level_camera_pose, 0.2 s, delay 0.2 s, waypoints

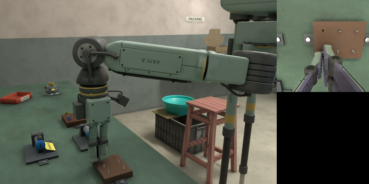R -102 297 544, 0 100 0, 47 0 -88, 2. Camera 1158, 0 25 97, 100 0 0
R474574386500600500547500412002

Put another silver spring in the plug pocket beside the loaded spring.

R472564391500600500548500412000
